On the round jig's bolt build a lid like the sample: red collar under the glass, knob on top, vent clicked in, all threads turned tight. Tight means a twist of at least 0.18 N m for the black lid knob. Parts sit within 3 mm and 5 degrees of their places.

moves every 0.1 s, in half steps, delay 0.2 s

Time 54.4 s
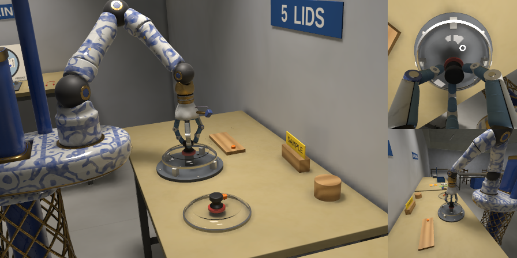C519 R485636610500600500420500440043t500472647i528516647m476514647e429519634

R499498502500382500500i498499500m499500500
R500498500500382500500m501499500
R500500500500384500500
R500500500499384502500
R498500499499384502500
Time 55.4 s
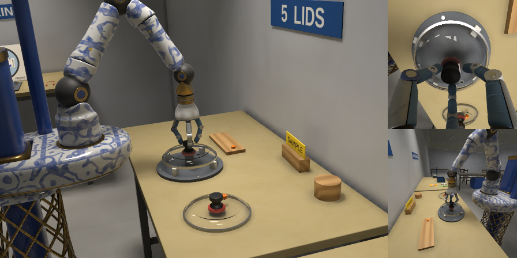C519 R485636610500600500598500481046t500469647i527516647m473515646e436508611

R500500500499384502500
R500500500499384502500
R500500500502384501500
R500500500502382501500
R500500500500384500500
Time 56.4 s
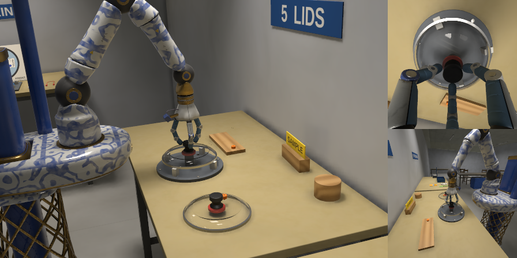C519 R485636610500600500468500595046t500469647i527516647m473515646e441507595

R500500500500466500500
hold
hold
hold
Rt500506499i496498500m504498500
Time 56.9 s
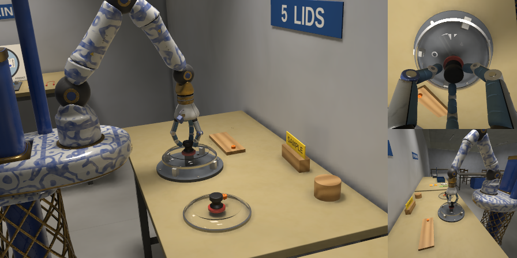C519 R485636610501600500426500568046t500469647i527516647m473515646e442507591

hold
Rt500506500i496498500
R500500500500506500500t500504500i500500499m504498500
R500500500500520500500t500504500
R499500502500536500500t500499500m504498500
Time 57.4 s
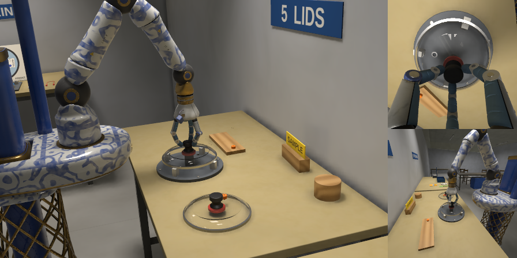C519 R485636610501600500427500568038t500475647i525514647m477513646e442507591

R499500502500568500500t500499500m504498500
R500500500500596500500i501501500m504497500
R500500500500610500500t500507498i495498499m504497498
R498500499500612500500t500513496i489494497m509493495
R498500499500610500500t500517493i484491493m513491492
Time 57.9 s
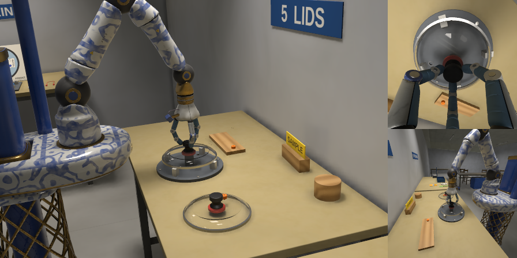C519 R485636610501600500478500598036t500474647i526515646m481512647e441507595

R500500500500612500500i486491494e489502537
R500500503500614500500t500515494i487490494m513491493
R500498503500612500500t500514494
R500498503500610500500
R502500504501610498500
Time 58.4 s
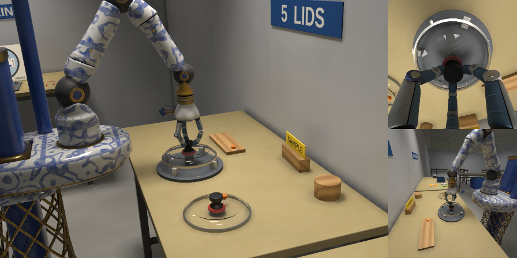C519 R485636610500600500574500567033t500476647i524514646m482511646e439507604

R502500504501612498500
R503498502501612498500
R503498502498612499500
R505500504498612499500i488490494m512491493e487512543
R505500504501614498500
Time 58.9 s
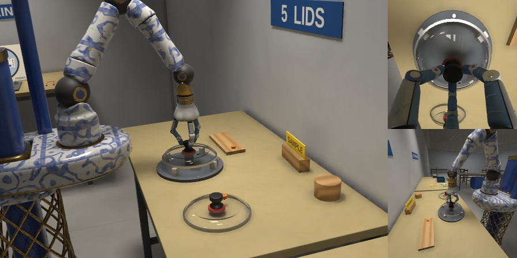C519 R485636609499600500595501470033t500475647i523514646m482511646e436509612

R505498504501612498500
R505498504500612497500
R508498503500612497500i489489494
R508498503500612497500e487522543
R507500500500612497500e486526545
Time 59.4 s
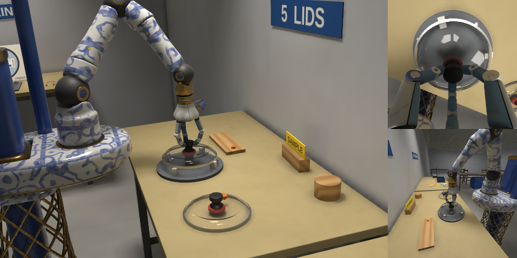C519 R484636610499600500521500402033t500476647i523514646m481511646e433512622

R507500500500612497500
R507498500500612500500i490488494m513490493
R507498500500612500500
R507498498500608497500
R505498496500588497500
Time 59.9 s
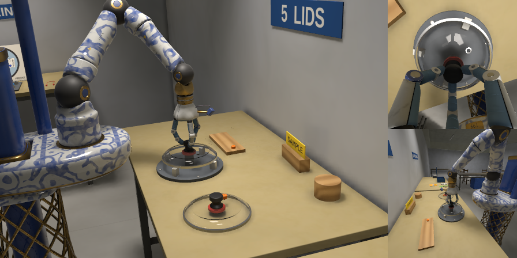C519 R484636610499600500426500433033t500476647i523514646m481511646e430518632

R505498496500562500500e494522524
R504498498500532500500
R504498498498510499500t500515494i489487494m511489494
hold
hold
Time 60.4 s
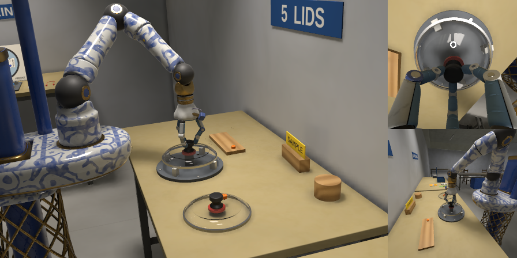C519 R485636610500600500401500486033t500476647i524514646m482512646e428524639

Rt500511496i491491496m508492496
Rt500504499i497496499m503497499
R504498495500494500500t500499500i501500500m499500500
R502500497500482500500t500499500i501500500m499500500
R502500497500444500500t500498500i502500500m499500500
R501500498500406500500t500497500i502501500m500500499
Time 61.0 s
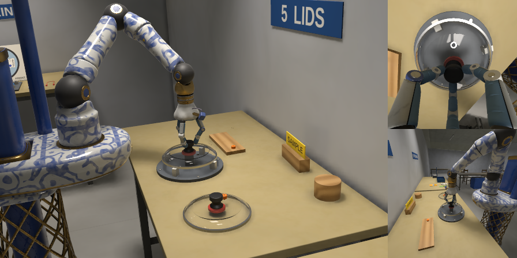C519 R485636610500600500401500483036t500476647i525515646m480513647e428524639

R500500497500390500500t500496500i504502500m499502499
R500500497500386500500i502501500
R500500497500388500500i500500499m501502499
R500500500500386500500i498498500e511478466
R500500500500386500500i497498500m503500499
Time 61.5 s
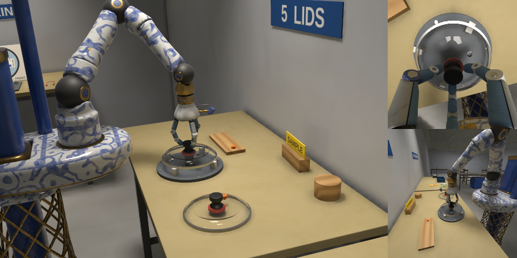C519 R485636610500600500451500413044t500471647i528517646m475515646e430518631

R500500500500388500500m503500499
R501500498500388500500
R500498500500388500500m503499499
R500498500499388502500
R500500500499388502500
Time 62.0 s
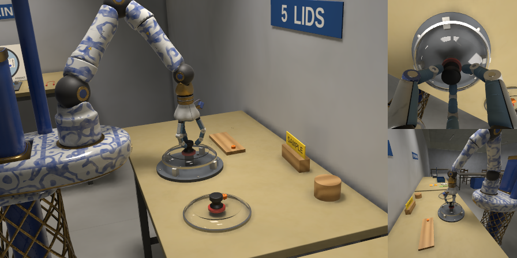C519 R485636610500600500552500414042t500471647i525515646m476516646e433512621

R500500500502388501500
R500500500502388501500m500500501e510492470
R500500500500388500500
R500500500500388500500t500500499
R500500500500388500500
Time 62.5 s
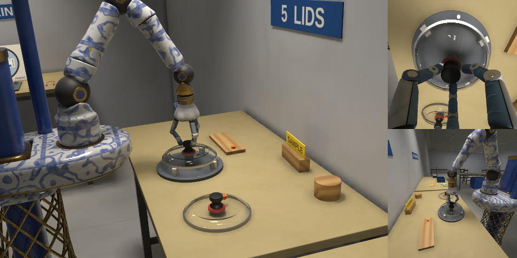C519 R485636610500600500600500503041t500471647i525515646m478515646e436509611

R500500500500388500500
R500500500499388502500
R500500500499388502500t500501500
R500500500502388501500t500499500m498500500
R498498499502388501500i501501500m497500500
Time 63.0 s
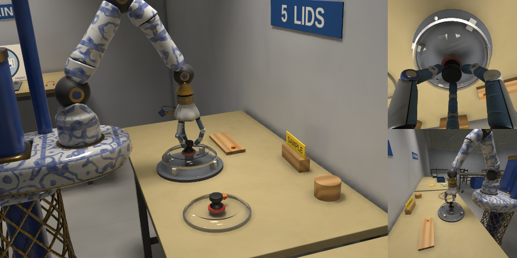C519 R485636610500600500537500593041t500471646i525515646m478515646e440507601

R498498499500386500500m497501500
R499500502500388500500m497501500e507500478
R500500500500390500500
R500500500500394500500
R500500500500412500500
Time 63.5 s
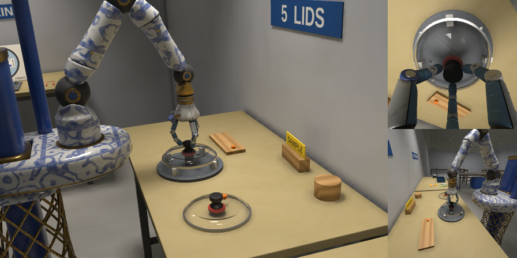C519 R485636610500600500446500584045t500469646i526515646m474516646e441507594

R500500500500438500500
R500500500500468500500
Ri501500500
hold
hold
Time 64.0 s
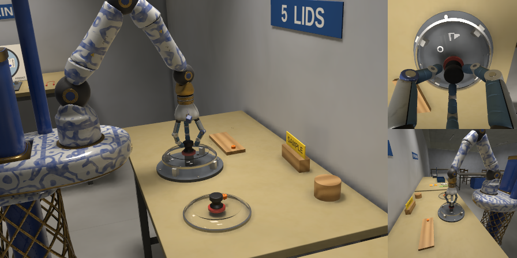C519 R485636610500600500408500539045t500469646i526516646m473516646e443507589

Rt500504500i497498500m503498500
hold
Rt500504500m503498500
R500500500500504500500t500504500i501501500m503498500
R500500500500518500500t500504500m503498500
R500500500500538500500t500504500m503498500
R500498500500570500500t500499500m503498500
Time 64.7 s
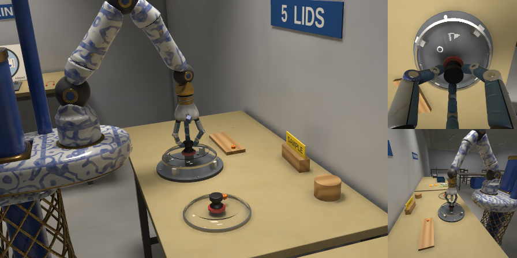C519 R485636610500600500409500541038t500475646i525515646m477514646e443507589

R500498500500596500500t500502499i498498499m502499499
R499500502500608500500t500507497i491495497m507495496
R500500500500612500500t500513495i485491494m513492493
R500500500500612500500t500514495i485492494m513492494
R499500502500610500500e489502537
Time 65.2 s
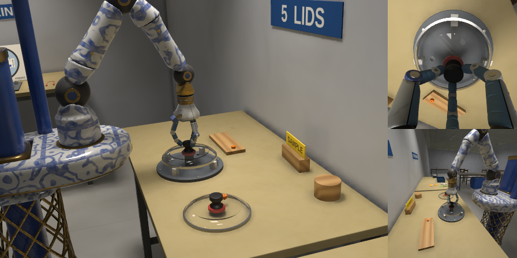C519 R485636610500600500466500594034t500476646i525514646m481511645e441507595

R499500502500612500500
R500500503500612500500
R500500503500612500500t500513495
R500500503500612500500
R502500504500612500500
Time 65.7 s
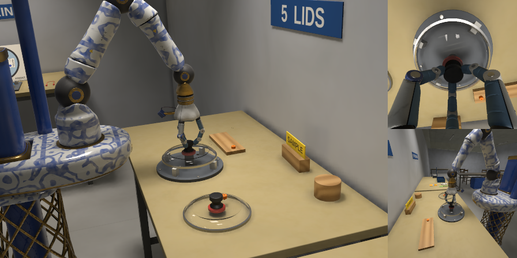C519 R485636610500600500556500583033t500477646i524514645m481511645e439507603

R502500504501612498500
R504500505500612497500
R504500505500612497500
R505500504501612498500e488512541
R506500505501614498500i488492495
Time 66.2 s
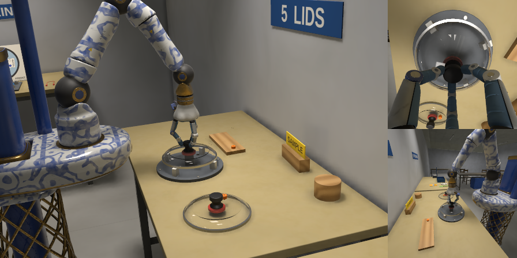C519 R484636609500600500599500483033t500476647i523513645m480510645e436509613

R506500505498612499500
R508500503498612499500
R508500503500612497500
R509500502500612497500t500514494i489491495m515494494
R507500500500612497500
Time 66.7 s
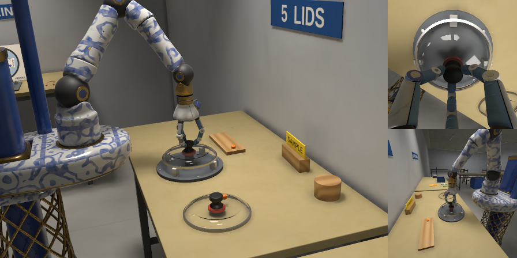C519 R484637610499600500544500410033t500476646i522514645m479510645e433512622

R508500499500612497500
R508500499500612497500i489489494
R507500498498608499500e488530541
R507500498500588500500
R507500498501564498500
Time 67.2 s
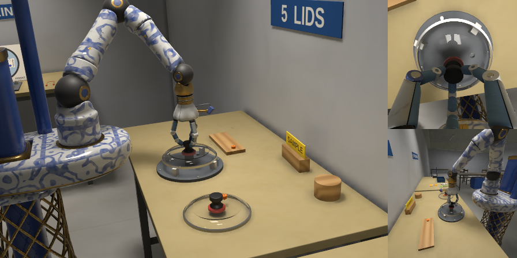C519 R484637610500600500444500417033t500478646i523514646m480512646e430517631

R505498496500532497500t500511495m514490493
R504498495498510499500
hold
hold
R504500495500516500500
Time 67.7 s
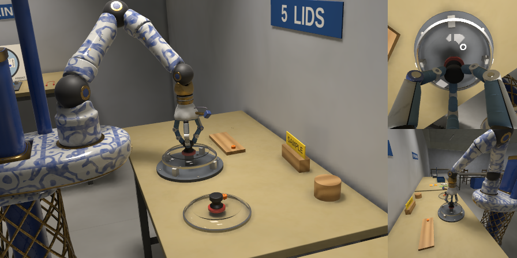C519 R485637611500600501411500454033t500478646i524514646m481513646e429521636

R505500496500534500500
R505500496498550499500i486490494m513488493
R504498495498560499500
R504498495500560500500e494522524
R504500495500552500500
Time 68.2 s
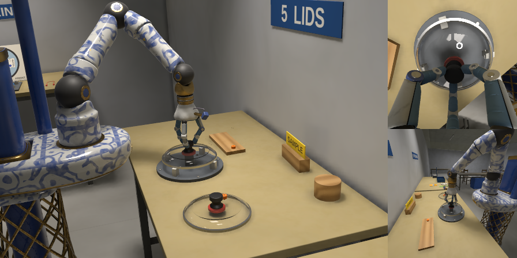C519 R485637611500600501403500475033t500478646i524514646m481513646e428523638

R502500497498532499500
hold
R502498497500502500500i484492493m511487493
hold
Rt500508496i487495495m509491495
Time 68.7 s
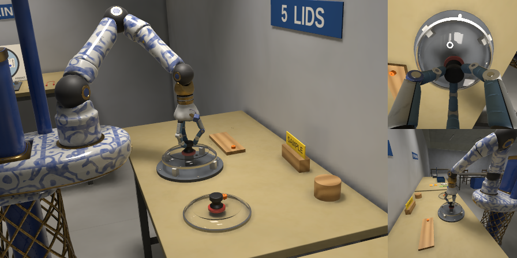C519 R485637611500600500401500511033t500478646i525513646m482513646e427527642

Rt500503499i496498499m503496499
Rt500499500i501500500m499500500
R502500497500494500500t500499500i501500500m499500500
R501500496500484500500t500498500i501500500m499500500
R500500497500456500500t500497500i502500500m499500500
R500500497497432500500t500496500i503501500m498501499
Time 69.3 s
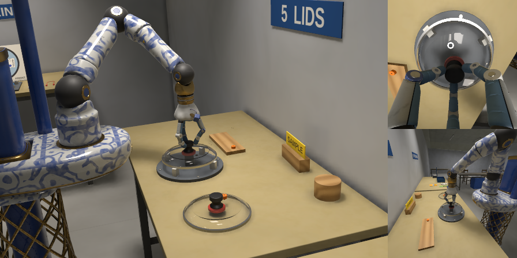C519 R485637610500600501400500509037t500477646i527514646m480515646e427526642

R498500499497430500500i501501500m498501499
R500500500500444500500i499500500m499501499
R500500500500468500500i498499500
R500500500m501500500
hold
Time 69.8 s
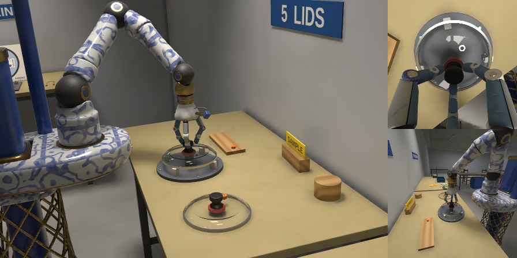C519 R485637610500600500409500458043t500473646i528515647m476516646e428522637

hold
Rt500501501i497500500m500498501
Rt500503501i495499500m498499501
Rt500504500
R500500500500504500500t500505500i496498500
R500500500502518501500t500505500i500501500
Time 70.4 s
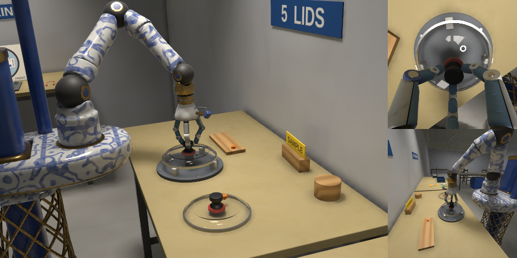C519 R485637610500600500410500457040t500474647i525514647m475515647e428522637

R500500500502532501500t500505500i500501500
R500500500500538500500t500506497i489495496m510494496
R498500499500540500500t500519490i471484484m527484486
R498500499500538500500t500530480i459477469m538478472
R500498500500536500500t500531480i458480468m537478472
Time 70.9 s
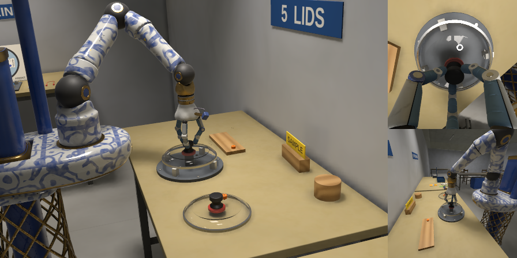C519 R485637610500600500403500476035t500479647i524513647m476514646e428523638

R500498500500524500500t500533477i454480463m538476468
Rt500533477i452481461m538473467
Ri451482461
Rm537472467
Rt500526484i460482472m530479477
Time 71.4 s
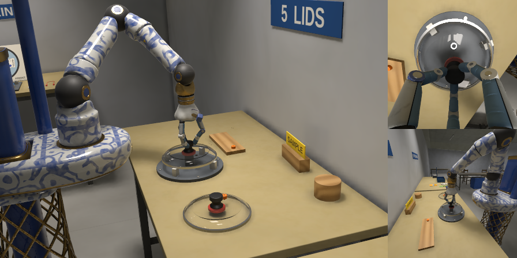C519 R485637610500600500400500500030t500481645i525508646m481515645e428525640

Rt500509496i484494494m511491495
Rt500499500i500500501m500500501
R498498499500494500500t500499500i501501500m499501500e498502503
R498500499500482500500t500499500i501501500m499501500
R500500500500446500500t500499499i501501499m499501499
R500500497500408500500t500494500i503503500m496502500
R501500498500390500500t500492500i502505500m494501500
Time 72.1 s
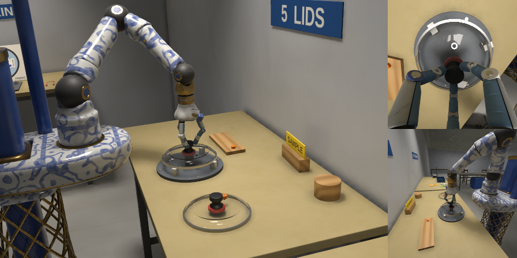C519 R485637610500600500400500494036t500478646i527509647m478516646e428525640

R500500500500388500500t500493501i499505500m494501500e508472466
R499500502500386500500m497499501
R500500500500386500500i498502500m501498501
R501498498500388500500
R500498500502386501500
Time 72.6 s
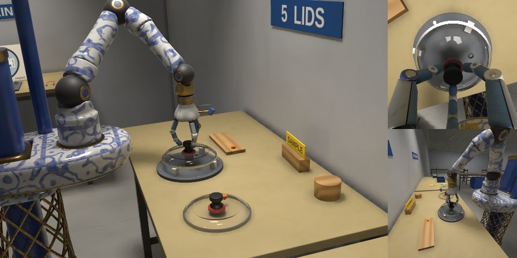C519 R485637610500600500449500414047t500470646i528514646m472517646e430518631

R499500502502386501500m500499500e511482463
R500500500500388500500
R498500499500388500500
R500498500500388500500
R500500500500388500500
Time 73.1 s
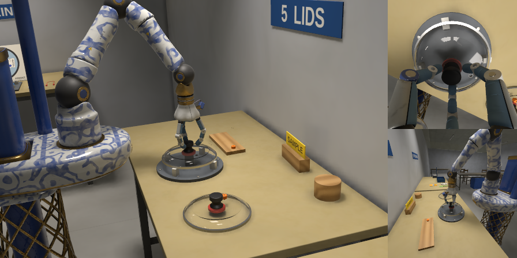C519 R485637610500600500550500413046t500469646i527515646m473515647e433512621

R500500500500390500500
R500500500500412503500
R500500500499440502500
R500500500500468500500
hold
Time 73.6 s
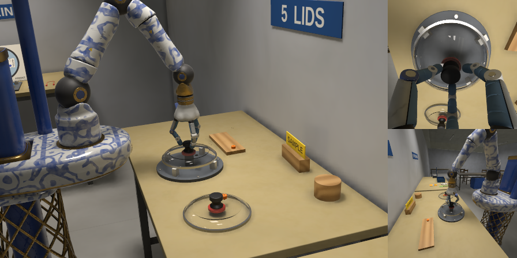C519 R485637610500600500600500494046t500469646i527515646m473515647e436509611

hold
R500498500500500500500
Rt500502500i498499500m503499500
Rt500504500i496498500m505497500
Rt500504500i496498500m505497500
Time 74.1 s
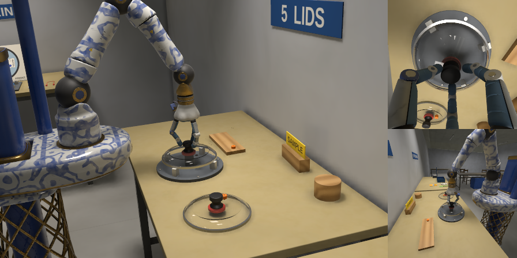C519 R485637610500600500600500509046t500469646i527515646m473515647e437509610

R500500500500502500500t500499500i496498500m505497500
R501500498500506500500i496498500m505497500
R501500498500518500500i496498500m501500499
R500500500500534500500i496498500m500500499
R499500502500556500500t500503499i497498499m505497498e494506524
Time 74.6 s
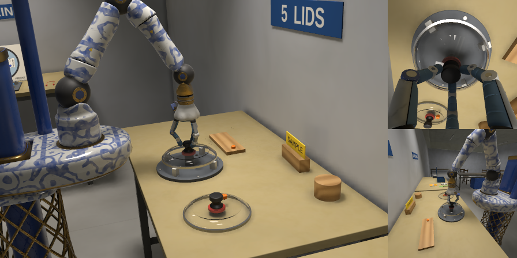C519 R485636610500600500600500502037t500470647i521512647m479512647e437509610

R500500500500570500500t500507498i492496496m510493496
R500500500500566500500t500508497i490495495m513492495
R499500502500554500500t500509497i489495495m512489494
R499500502500532500500t500510497i487496495m512486494
Rt500511497i485497494m512483493
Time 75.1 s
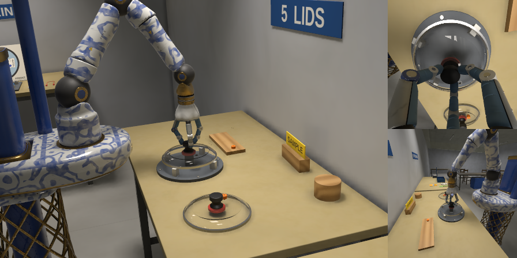C519 R485637610500600500588500453033t500472646i520509646m483516646e436510615

Rt500512496i484497493m513481491
hold
R499500502500504500500t500516494i479495490m517478487
R499500502500520500500t500527487i466487478m530471474
R499500502500536500500t500536478i458482464m538466460
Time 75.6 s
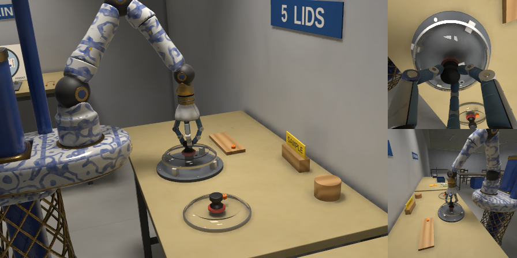C519 R485637610500600500584500445032t500472646i519508645m483516646e435510616

R499500502500544500500m538466459
R497498500501542498500m537465459
R499498502501528498500i458484465
Rm535463459
hold
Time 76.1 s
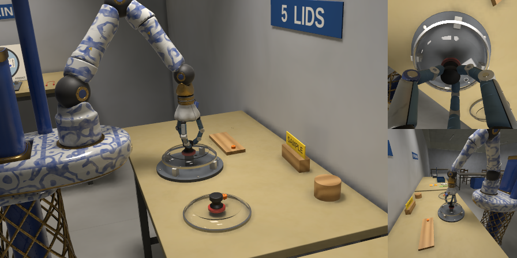C519 R485637610500600500562500422030t500474645i519507645m485517646e434511619

hold
R499498502500512500500i458485466m535462459
R499498502500522500500
R498498503500526500500
R498498503500526500500t501535478i458487466m534461458
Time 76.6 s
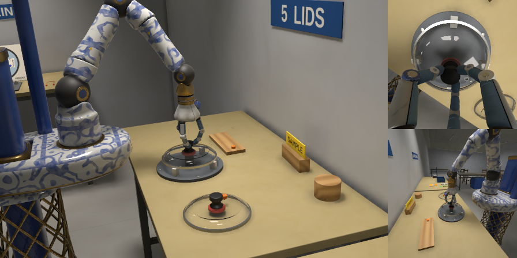C519 R485637610500600500556500417030t500474645i518507645m485517646e434512619

R499498504500516500500
hold
Rt501535478i458487467m534459458
R499498504501502498500
hold
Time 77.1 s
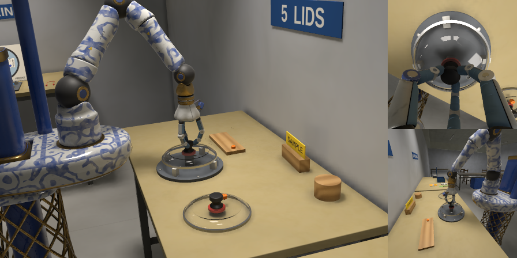C519 R485637610500600500544500410030t500474645i518508645m485517646e434512621

Rt501535478i458488467m533458457
Rt501528485i465487475m532464466
Rt500510496i487496495m513488493
Rt500499500i500500501m500500501
Rt500499500i500501500m499500500
R499500502t500498500i501501499m499499499
Rt500498500m499498499
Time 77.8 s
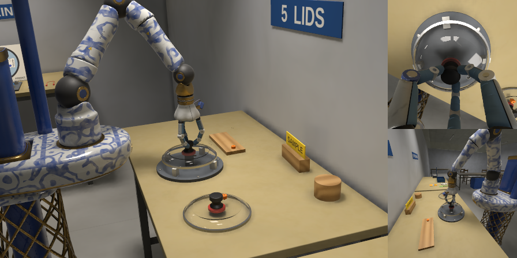C519 R485637610500600500543500410033t500473645i519508646m484519647e433512621

hold
Rt500501500
R500496500t500502500m499497500
R502478501t500503500m499496500e486494505
R507460508500496500500e478488503
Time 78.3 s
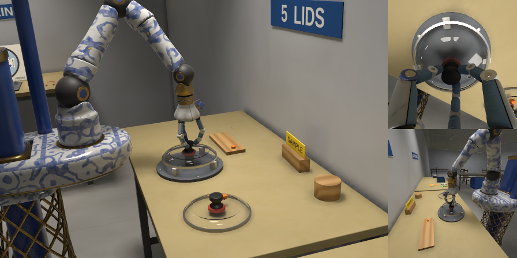C519 R485637610500600500543500410037t500471645i521509645m482521646e433512621

R529454525500484500500
R557458541499470502500t500499501i504503501m496500500
R582478558499456502500t500498501i504504501m495499500
R593500566500446500500t500498501i504504501m495499500
R596510569501438498500t500498501i502503501
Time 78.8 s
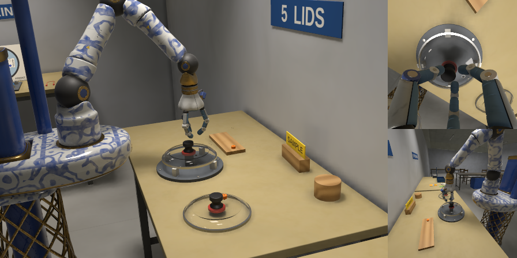C519 R492627615500600500554500416035t500474645i521510645m480517646e431511622

R596514572501434498500m498499500
R596520572501434498500
R590530567503436500500i501501500m499499500
R568550550503446500500
R544568531501458498500e544570506
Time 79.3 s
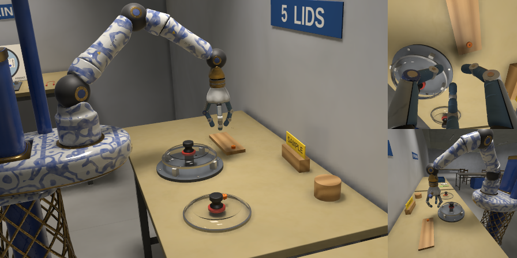C519 R517629634500600499591500458042t500471647i525514647m475515646e447526626

R522566517501472498500e527554508
R509548505502484497500
R500526500
R498508499501498498500
R500500500
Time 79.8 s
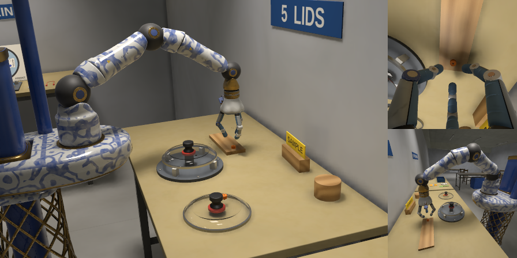C519 R528644641500600500600500491043t500471647i526515647m475515646e458543627

hold
R500502500t500503500i498499500m502499500
R498518503t500504499i495497499m504497499
R497534508t500514495i482490493m517490493
R498540506t500502499i498499499m502499499
R499536502t500497502i503502502m497502502
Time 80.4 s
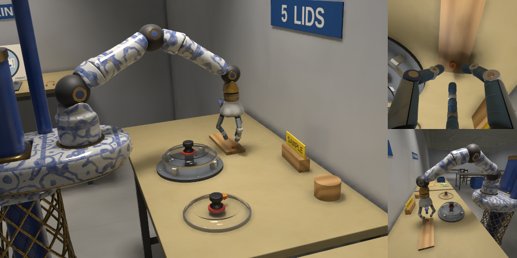C519 R528646642500600500600500491038t500473647i524514646m476514646e458544628

R500528500
R500520500t500497501
R499510502
hold
Ri501500500
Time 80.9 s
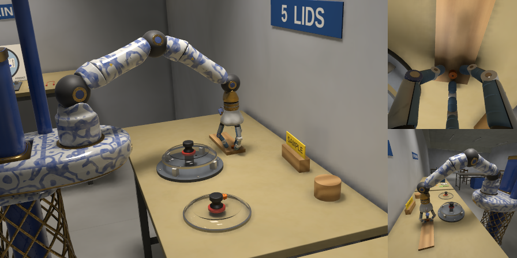C519 R527655643500600500600500491034t500475647i522513647m478513646e460549629

Ri502500500
Rm499500500
R500506500
Rt500499501
Ri502501501
Rt500498501
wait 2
R498504499t500504500i497498500m504498500
R498502499i496498500
Rt500505500
